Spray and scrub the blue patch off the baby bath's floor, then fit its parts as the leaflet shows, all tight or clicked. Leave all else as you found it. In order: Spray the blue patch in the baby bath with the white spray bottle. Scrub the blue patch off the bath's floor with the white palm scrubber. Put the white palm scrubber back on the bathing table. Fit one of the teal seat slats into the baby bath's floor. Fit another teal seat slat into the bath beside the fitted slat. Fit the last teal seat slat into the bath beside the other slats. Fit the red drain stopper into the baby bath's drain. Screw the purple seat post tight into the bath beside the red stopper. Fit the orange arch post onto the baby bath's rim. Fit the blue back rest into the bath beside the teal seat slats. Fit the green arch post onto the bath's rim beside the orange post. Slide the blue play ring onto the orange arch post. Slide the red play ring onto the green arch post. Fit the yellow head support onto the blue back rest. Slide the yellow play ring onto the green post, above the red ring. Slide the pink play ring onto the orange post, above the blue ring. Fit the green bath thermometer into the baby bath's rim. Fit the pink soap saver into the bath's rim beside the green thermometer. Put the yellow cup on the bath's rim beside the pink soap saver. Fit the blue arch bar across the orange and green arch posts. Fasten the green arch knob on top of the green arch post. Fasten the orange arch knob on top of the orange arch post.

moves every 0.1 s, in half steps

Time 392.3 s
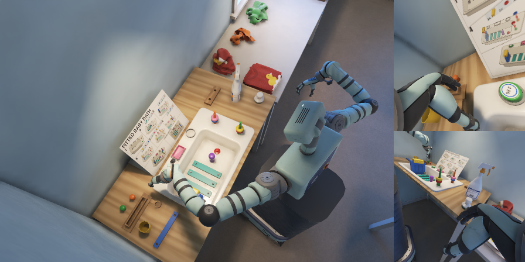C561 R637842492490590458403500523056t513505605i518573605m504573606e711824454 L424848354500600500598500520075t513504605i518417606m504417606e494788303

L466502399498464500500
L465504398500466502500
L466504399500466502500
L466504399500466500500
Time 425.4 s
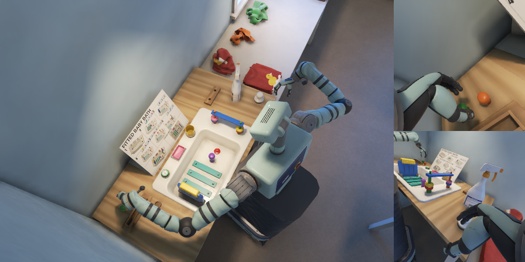C561 R604842493490590458403500523056t513505605i518573605m504573606e677824455 L382850337501600502593499463044t513489605i518433605m503432605e467825297

L438538444498476502500
L450534455495480503500
L473520472495488503500
L494508491
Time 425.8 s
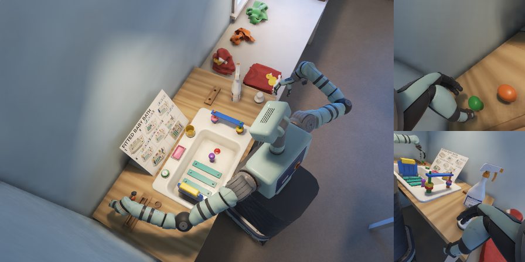C561 R604842493490590458403500523056t513505605i518573605m504573606e677824455 L371856328501600501597499477044t513489605i518433605m503432605e463825303

hold
L502502498
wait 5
L502500500
hold
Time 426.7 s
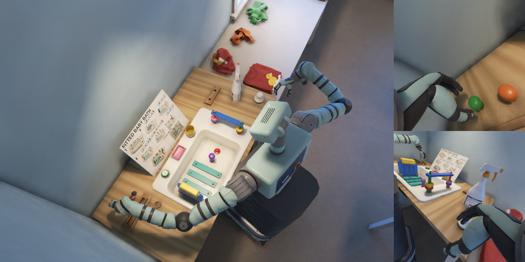C561 R604842493490590458403500523056t513505605i518573605m504573606e677824455 L371856328500600500597500477044t513489605i518433605m503432605e463825303

hold
hold
L499520504502498500500
L499540506
L499552504
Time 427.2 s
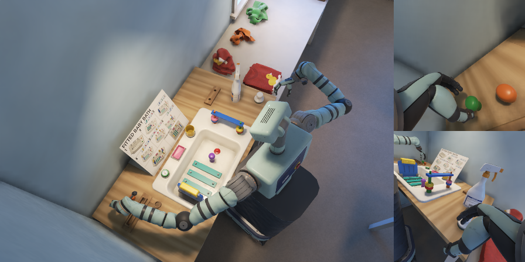C561 R604842493490590458403500523056t513505605i518573605m504573606e677824455 L371860328500600501598500478044t513489605i518433605m503432605e464827304

L500554502t500496500i500503500m500503500
L502548500t500494500i500505500m500505500
L502538498
L502522498t500495500i500505500m500505500
